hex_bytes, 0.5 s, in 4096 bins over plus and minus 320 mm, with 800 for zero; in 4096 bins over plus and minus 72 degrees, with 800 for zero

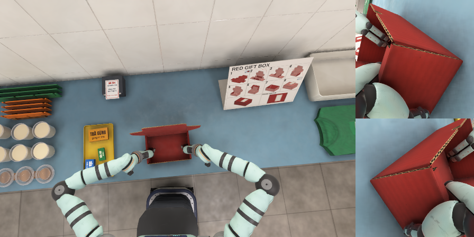R 61 1169 95, 13 92 37, -99 16 -5, 3, tips 9 36 103, 17 52 103, 3 53 103. L -170 1170 73, -11 92 38, -99 -5 -15, 3, tips 12 -31 103, 18 -46 103, 4 -47 103. Base. Camera 1990, 0 98 21, 100 0 0

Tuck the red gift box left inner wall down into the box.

7FF7FF802800800800E467D572287C80088B8327F98518197FD8048007FC800804E587DF8E987780C76F8468007B1820800800800
